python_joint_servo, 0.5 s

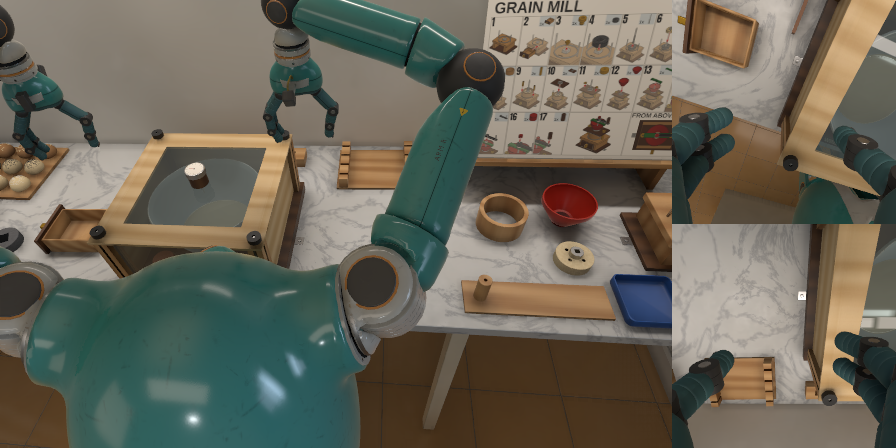R joints 116 59 -69 99 116 -103 -17, 410 -120 1182, 1 0 -100, 5 100 1, 79, tips 0 -49 146, 12 47 147, -12 47 147. L joints 107 87 -67 97 -68 110 -39, 413 346 1183, 0 0 -100, 20 -98 0, 79, tips 0 49 146, 12 -48 147, -12 -48 147. Torso joints 478. Base. Camera -261 -201 1667, 66 4 -75, -2 -100 -6
right.servo_j([2.029, 1.024, -1.199, 1.726, 2.029, -1.797, -0.292])
right.gripper.move(0.079)
right.move_thumb(0.000, -0.049, 0.146)
right.move_index(0.012, 0.047, 0.147)
right.move_middle(-0.012, 0.047, 0.147)
left.servo_j([1.863, 1.518, -1.169, 1.702, -1.178, 1.913, -0.686])
left.gripper.move(0.079)
left.move_thumb(0.000, 0.049, 0.146)
left.move_index(0.012, -0.048, 0.147)
left.move_middle(-0.012, -0.048, 0.147)
torso.move(0.478)
base.move(0.000, 0.000, 0.000)

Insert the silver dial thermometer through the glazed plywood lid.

finish()
